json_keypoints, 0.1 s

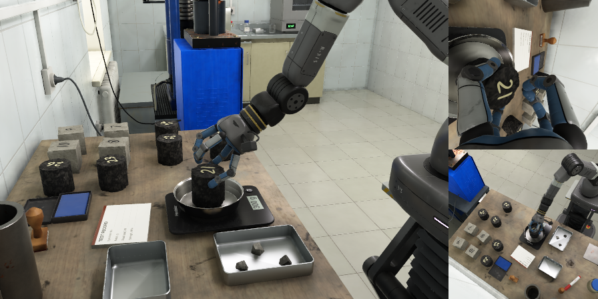R 488 -194 129, 80 -2 -60, 42 -71 57, 49, tips 0 -54 123, 8 0 114, 0 8 114, -55 0 123. Camera 585 565 475, -18 -91 -38, -98 19 0
{"arm": {"points": [392.0, -192.0, 200.8, 473.4, -169.5, 108.8, 502.2, -218.4, 148.3], "thumb": [0.0, -54.5, 123.0], "index": [8.0, 0.0, 113.7], "middle": [0.0, 8.1, 113.8], "ring": [-55.3, 0.0, 123.3]}}

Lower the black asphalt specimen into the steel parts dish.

{"arm": {"points": [391.3, -191.6, 197.9, 475.5, -174.5, 109.9, 498.1, -212.7, 140.7], "thumb": [-1.0, -29.5, 121.0], "index": [7.3, 0.0, 112.9], "middle": [0.0, 7.1, 112.8], "ring": [-15.3, 9.0, 115.3]}}
